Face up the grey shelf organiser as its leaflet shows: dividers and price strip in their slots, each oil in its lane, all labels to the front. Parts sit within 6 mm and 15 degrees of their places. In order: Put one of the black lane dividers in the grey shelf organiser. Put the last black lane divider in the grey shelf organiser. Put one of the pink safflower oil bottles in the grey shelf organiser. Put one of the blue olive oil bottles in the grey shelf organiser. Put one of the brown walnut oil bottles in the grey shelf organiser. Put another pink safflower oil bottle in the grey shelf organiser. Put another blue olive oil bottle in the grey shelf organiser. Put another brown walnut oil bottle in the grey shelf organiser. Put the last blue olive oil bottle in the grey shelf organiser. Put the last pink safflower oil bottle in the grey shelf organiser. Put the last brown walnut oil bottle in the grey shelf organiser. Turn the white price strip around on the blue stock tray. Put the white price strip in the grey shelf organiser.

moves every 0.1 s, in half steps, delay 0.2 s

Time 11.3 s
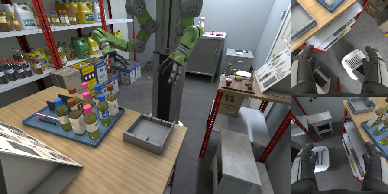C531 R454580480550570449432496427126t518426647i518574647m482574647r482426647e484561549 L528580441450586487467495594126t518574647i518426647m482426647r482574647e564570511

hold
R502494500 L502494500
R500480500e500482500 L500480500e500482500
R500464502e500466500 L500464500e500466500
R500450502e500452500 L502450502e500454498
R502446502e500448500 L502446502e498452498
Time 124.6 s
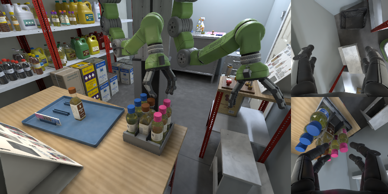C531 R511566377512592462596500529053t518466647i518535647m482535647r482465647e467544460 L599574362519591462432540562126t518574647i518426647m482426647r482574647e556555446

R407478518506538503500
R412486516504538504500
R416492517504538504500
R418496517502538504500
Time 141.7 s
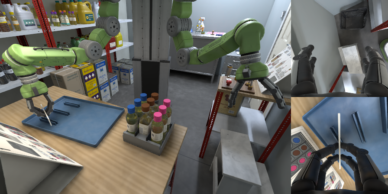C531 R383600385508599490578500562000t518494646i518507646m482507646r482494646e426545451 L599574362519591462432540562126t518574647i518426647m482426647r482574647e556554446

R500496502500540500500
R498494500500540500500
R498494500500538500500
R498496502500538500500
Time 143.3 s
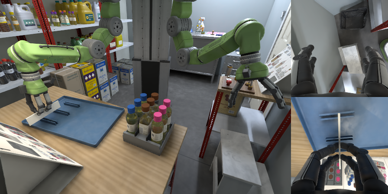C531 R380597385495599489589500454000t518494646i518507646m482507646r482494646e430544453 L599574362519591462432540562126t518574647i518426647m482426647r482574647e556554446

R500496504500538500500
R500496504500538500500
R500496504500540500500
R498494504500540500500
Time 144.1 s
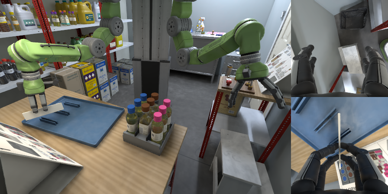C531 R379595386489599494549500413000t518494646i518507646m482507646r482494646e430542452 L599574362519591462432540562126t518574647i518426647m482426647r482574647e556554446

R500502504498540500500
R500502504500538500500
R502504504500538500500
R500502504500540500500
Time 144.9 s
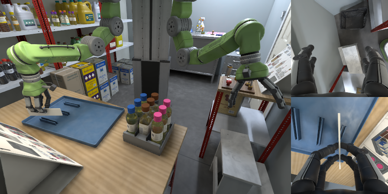C531 R379597388488599501493500400000t518494646i518507646m482507646r482494646e430539451 L599574362519591462432540562126t518574647i518426647m482426647r482574647e556554446

R501506506500530500500
R500508504498522500500
R502512502498512500500
R500508502500506500500
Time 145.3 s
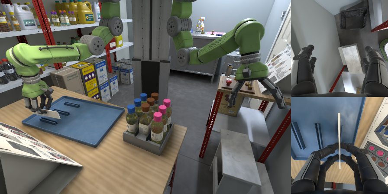C531 R379598388488599504470500405000t518494646i518507646m482507646r482494646e429539450 L599574362519591462432540562126t518574647i518426647m482426647r482574647e556554446

hold
hold
hold
R500500502
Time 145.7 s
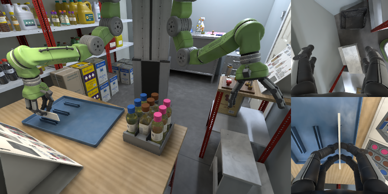C531 R379600388489599504466500406000t518494646i518507646m482507646r482494646e429539450 L599574362519591462432540562126t518574647i518426647m482426647r482574647e556554446

R500506502
R500510500
R500510500
R500510500
R500510502
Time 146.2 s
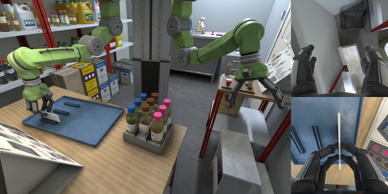C531 R379602388489599504466500406000t518494646i518507646m482507646r482494646e429539449 L599574362519591462432540562126t518574647i518426647m482426647r482574647e556554446

R502510504
R502510502498498502500
R500510502
R500510502500500500500
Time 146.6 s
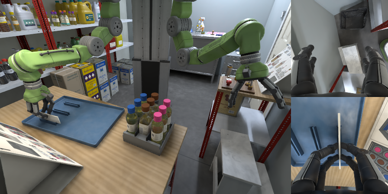C531 R379604388488599504467500406000t518494646i518507646m482507646r482494646e429540450 L599574362519591462432540562126t518574647i518426647m482426647r482574647e556554446

R500510502
R502510502t500521488i500469480m500467478
hold
hold
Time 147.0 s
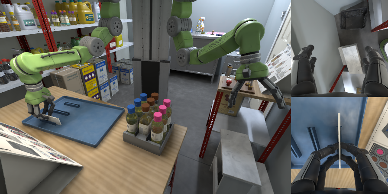C531 R379607388489599504466500406000t518494646i518507646m482507646r482494646e429541450 L599574362519591462432540562126t518574647i518426647m482426647r482574647e556554446

R500498502
hold
Rt500513494i500480490m500479489r500521489
R500496502t500502499i500496499m500496499r500504499
Rt500499500i500501500m500501500r500499500
Rt500499500i500501500m500501500r500499500
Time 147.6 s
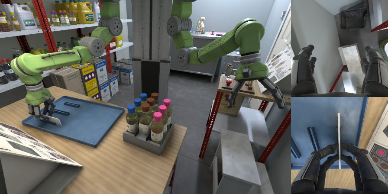C531 R379607388488599504467500406000t518493646i518508646m482508647r482493647e429541450 L599574362519591462432540562126t518574647i518426647m482426647r482574647e556554446

Rt500499499i500502499m500501499r500499499
Rt500498499i500502499m500502499r500498499
Rt500494499i500506499m500507499r500493499
Rt500494501i500506501m500506500
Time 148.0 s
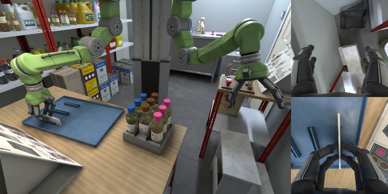C531 R379607388488599504467500406004t518491646i518510646m482510647r482491647e429541450 L599574362519591462432540562126t518574647i518426647m482426647r482574647e556554446

Rt500496501i500504501
R500496502t500496501i500503501m500503501r500496501
R502486502500498500500t500492500i500508500m500508500r500492500
R502476502500494500500t500487500i500513500m500513500r500487500
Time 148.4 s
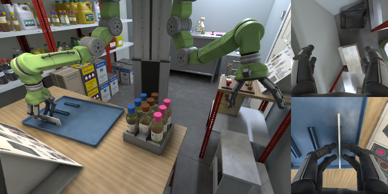C531 R379606388488599504467500406015t518484647i518516647m482516647r482484646e429541450 L599574362519591462432540562126t518574647i518426647m482426647r482574647e556554446

R504478504498484500500t500484500i500517500m500517500r500483500
R502486504496474500500t500483500i500518500m500518500r500482500
R502492504496466500500t500482500i500519500m500519500r500482500
R502494504496462500500t500482500i500519500m500519500r500481500
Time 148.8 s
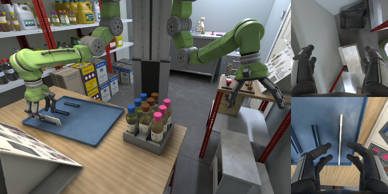C531 R379602388488599501477498403050t518467647i518532647m482532647r482467647e430541452 L599574362519591462432540562126t518574647i518426647m482426647r482574647e556554446

R502494504496460502500t500482500i500519500m500519500r500481500
R502494504496462502500t500483500i500518500m500518500r500481500
R502494504496462504500t500484500i500518500m500518500r500482500
R502494504494462503500t500482499i500518499m500518499r500482499
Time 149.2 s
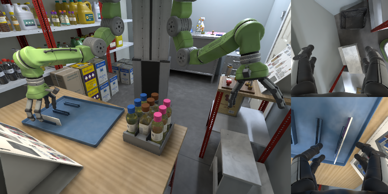C531 R380601389488599495505496400096t518444647i518556647m482556647r482444647e432542455 L599574362519591462432540562126t518574647i518426647m482426647r482574647e556554446

R504496504496460504500t500490500i500513499m500513499
R503496506496460504500t500495500
R503496506495462506500t500496500r500498500
R503498506495462506500t500498499
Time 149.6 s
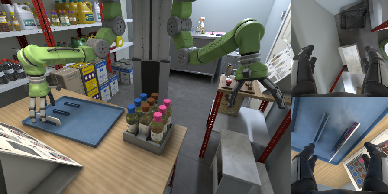C531 R380601389488599488533493406126t518428647i518574646m482574646r482427646e433545458 L599574362519591462432540562126t518574647i518426647m482426647r482574647e556554446

R503500506495462506500t500499500
R504498504495462506500
R503500506495462508500
R503500506495462509500
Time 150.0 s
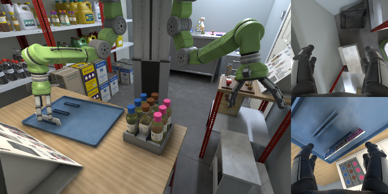C531 R381600390488598481558492419126t518425647i518574646m482574646r482426646e435547462 L599574362519591462432540562126t518574647i518426647m482426647r482574647e556554446

R505500507495462509500
R505498507495462509500
R503500506495464509500
R503502506497464510500
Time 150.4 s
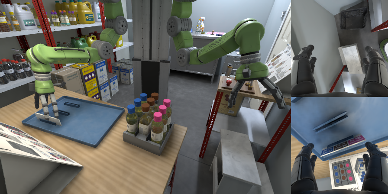C531 R382600390488596475579494439126t518426647i518574646m482574646r482426646e438549466 L599574362519591462432540562126t518574647i518426647m482426647r482574647e556554446

R504502504497468510500
R504504504497472508500
R504508504497478506500
R504510504497486506500
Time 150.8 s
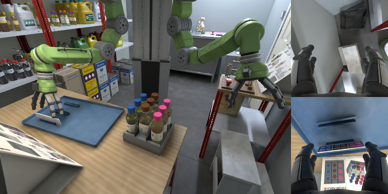C531 R382601391488595470591498459126t518426647i518574646m482574646r482426646e439550468 L599574362519591462432540562126t518574647i518426647m482426647r482574647e556554446

hold
hold
R500498502
hold
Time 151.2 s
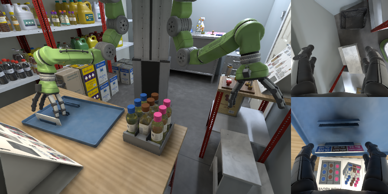C531 R383602391488594468594500465126t518426647i518574646m482574646r482426646e440551470 L599574362519591462432540562126t518574647i518426647m482426647r482574647e556554446

hold
Rt500496497i500504498m500504498r500495498
Rt500487492i500514493m500514493r500486493
R500498502500498500500t500478485i500523487m500523487r500477487
Rt500478484i500523485m500523485r500477485
Rt500486488i500515488m500515488r500485488
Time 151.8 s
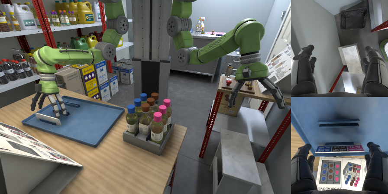C531 R383602391488594468594500466126t518408636i518591638m482591638r482409638e440551470 L599574362519591462432540562126t518574647i518426647m482426647r482574647e556554446

hold
Rr500497497
hold
R500502502t500503502i500497502m500497502r500503502
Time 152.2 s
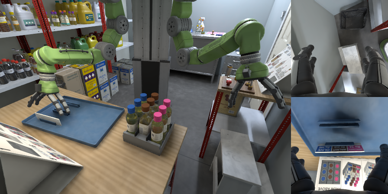C531 R383602391488594468594500466126t518399627i518600630m482600630r482399630e440551470 L599574362519591462432540562126t518574647i518426647m482426647r482574647e556554446

R500514502t500505504i500494503m500494503r500506503
R500526502i500494503m500494503r500506503
R500530502t500505504i500495503m500495503r500506503
R500526504t500502502i500499500m500499500r500501500
R500516504t500505503i500492505m500492505r500508505
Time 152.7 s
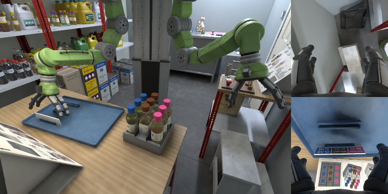C531 R382606391488594468594500466126t518404631i518593634m482593634r482406634e440552470 L599574362519591462432540562126t518574647i518426647m482426647r482574647e556554446

Rt500501501i500499500m500499500r500500501
Rt500502502i500495503m500495503r500505503
Rt500507504i500489505m500489505r500511505
Rt500501501i500500501m500499501r500503502
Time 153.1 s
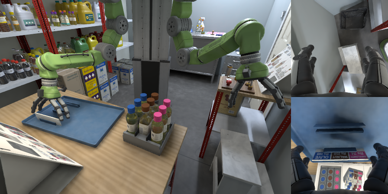C531 R382609392488594468594500466126t518407633i518589636m482590636r482410636e440552470 L599574362519591462432540562126t518574647i518426647m482426647r482574647e556554446

R502500500t500505504i500497503m500497503r500505504
Rt500508507i500494505m500506497r500495498
R502498500498500498500t500510508i500490507
Rt500511507i500490506
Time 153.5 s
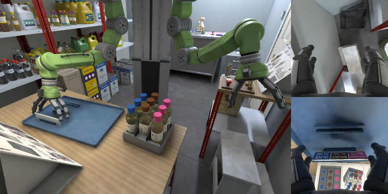C531 R383609391488594468594500466126t518412637i518585639m482586639r482415640e440552470 L599574362519591462432540562126t518574647i518426647m482426647r482574647e556554446

R500498502500500500500t500506503i500501500m500499501r500502501
Rt500502500i500496501m500492505r500509505
R500498502t500498499i500498501m500499501r500503502
Rt501500500i500496502m500495504r500506504
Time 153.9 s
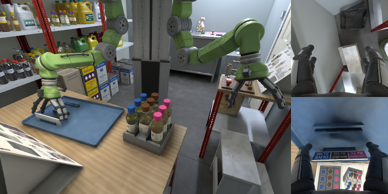C531 R383609391489594468594500466126t518424645i518578645m482589637r482413638e440552470 L599574362519591462432540562126t518574647i518426647m482426647r482574647e556554446

Ri500497501m500501499r500498499
Rt500502501i500497501
Rt500502501m500501499
R500498502
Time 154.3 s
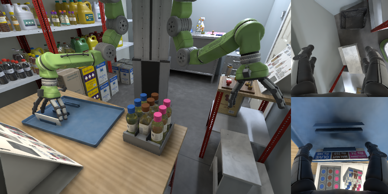C531 R383609391488594468594500466126t519423645i518573646m482587639r482415640e440552470 L599574362519591462432540562126t518574647i518426647m482426647r482574647e556554446

Rm500501499
Rt500501501
hold
Rt500501501m500502499
Rt500501500
Rt500501500
Rt500501500
hold
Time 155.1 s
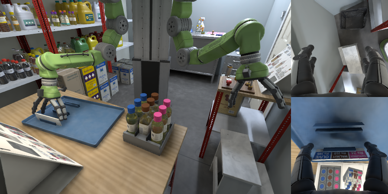C531 R383609391488594468594500466126t519427647i518572647m482589637r482414639e440552470 L599574362519591462432540562126t518574647i518426647m482426647r482574647e556554446

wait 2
Rt500498498i500496501m500496502r500504502
Rt500502500i500489503m500491505r500510505
Rt500499500i500501500m500496503r500504503
Rm500502499r500498499
Ri500506498
Rt500501501
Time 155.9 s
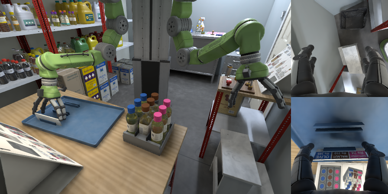C531 R383609391488594468594500466126t519426646i518570648m482587639r482417641e440552470 L599574362519591462432540562126t518574647i518426647m482426647r482574647e556554446

Rt500501500m500500501r500501500
Rt500502500i500494502m500494503r500507503
Rt500505501i500488503m500489505r500512505
Rt499500500i500501500m500499501r500498499
Rt500498500m500501499
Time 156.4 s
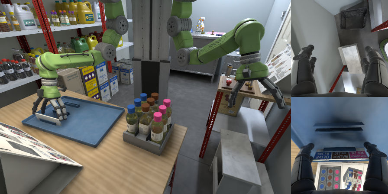C531 R383609391488594468594500466122t519428647i518567648m482586639r482418641e440552470 L599574362519591462432540562126t518574647i518426647m482426647r482574647e556554446

hold
Rt501500500
Rt500500499i500496501m500495503r500504502
Rt500504501i500489502m500490505r500509504
Rt500507502i500484504m500485507r500514506
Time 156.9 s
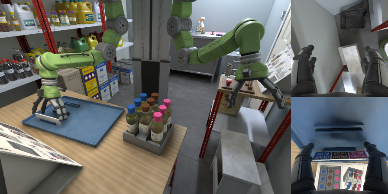C531 R383609391488594468594500466126t519427647i518571647m482587638r482416640e440552470 L599574362519591462432540562126t518574647i518426647m482426647r482574647e556554446

hold
hold
hold
hold
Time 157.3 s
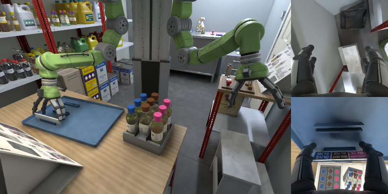C531 R383609391488594468594500466107t519434649i518556651m482584640r482418641e440552470 L599574362519591462432540562126t518574647i518426647m482426647r482574647e556554446

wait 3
R500496502
R500492502
R500488502
R500486502
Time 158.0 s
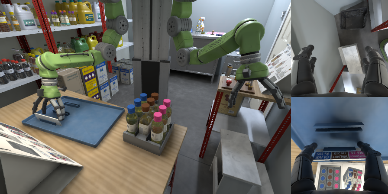C531 R383608391488594468594500466104t519434649i518555651m482584640r482418641e440552470 L599574362519591462432540562126t518574647i518426647m482426647r482574647e556554446

R502488502
hold
hold
hold
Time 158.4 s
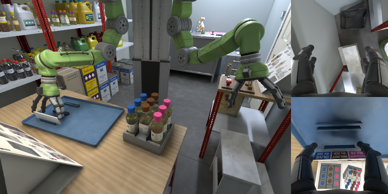C531 R383606391488594468594500466104t519434649i518555651m482583640r482418641e440552470 L599574362519591462432540562126t518574647i518426647m482426647r482574647e556554446

hold
hold
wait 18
R500484502
R500464502
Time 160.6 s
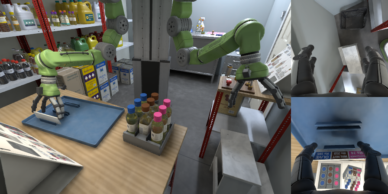C531 R383606391488594468594500466104t519434649i518555651m482583640r482418641e440552470 L599574362519591462432540562126t518574647i518426647m482426647r482574647e556554446

R500436502
R502416500500502500500
R504402498
R511394493
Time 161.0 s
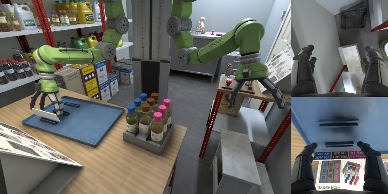C531 R383597391488594467594500466104t519434649i518555651m482583640r482418641e440549469 L599574362519591462432540562126t518574647i518426647m482426647r482574647e556554446

R522394486e487474474
R533400477500502498500
R548410467
R565422461
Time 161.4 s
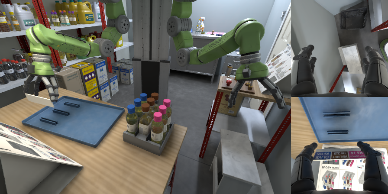C531 R386576389488594467594500465104t519434649i518555651m482583640r482418641e438544465 L599574362519591462432540562126t518574647i518426647m482426647r482574647e556554446

R581440459
R591458458500502500500
R599476461
R602486467500502498500
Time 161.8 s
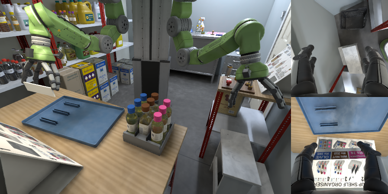C531 R400561381487594468593500464104t519434649i518555651m482583640r482418641e441538461 L599574362519591462432540562126t518574647i518426647m482426647r482574647e556554446

R605494476500502498500
R607498480500502498500
R608500488
R607500494498502498500
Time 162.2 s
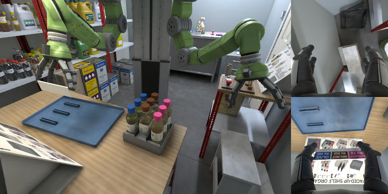C531 R422559374486594468592500461104t519434649i518555651m482583640r482418641e447537460 L599574362519591462432540562126t518574647i518426647m482426647r482574647e556554446

R609500498e528500503
R608498502500502498500e528498499
R608498508e528498499
R607498514500502498500
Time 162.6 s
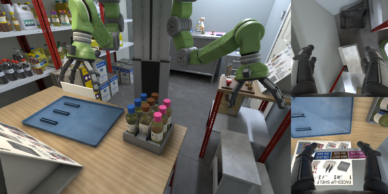C531 R445559372486594468592500460104t519434649i518555651m482583640r482418641e453536460 L599574362519591462432540562126t518574647i518426647m482426647r482574647e556554446

R607500518
R606500522500502498500
R606500526
R603500530500502498500
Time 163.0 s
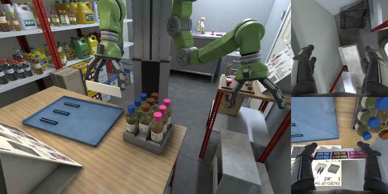C531 R468559375485594469591500458104t519434649i518555651m482583640r482418641e459535461 L599574362519591462432540562126t518574647i518426647m482426647r482574647e556554446

R603500532
R603498534500502498500
R603498536
R600502537500502498500
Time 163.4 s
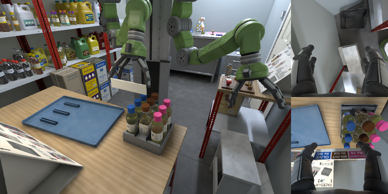C531 R490559381485594469590500457104t519434649i518555651m482583640r482418641e465532461 L599574362519591462432540562126t518574647i518426647m482426647r482574647e556554446

R592522538
R579544535
R550574524500500498500e513534506 Le500498500
R523596513500502498500
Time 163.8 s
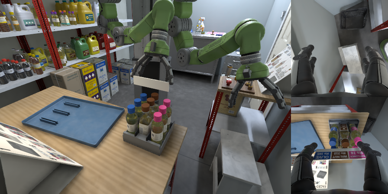C531 R510562388484594469589500455104t519434649i518555651m482583640r482418641e472530462 L599574362519591462432540562126t518574647i518426647m482426647r482574647e556554446

R506608505
R498608502
R496596502
R496582502498500500500
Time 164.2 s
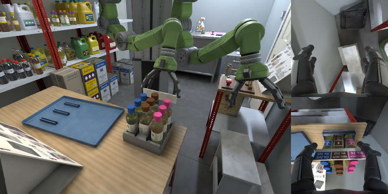C531 R516582390484594470589500454104t519434649i518555651m482583640r482418641e472539463 L599574362519591462432540562126t518574647i518426647m482426647r482574647e556554446

R498562502
R496542502
R496520502
hold
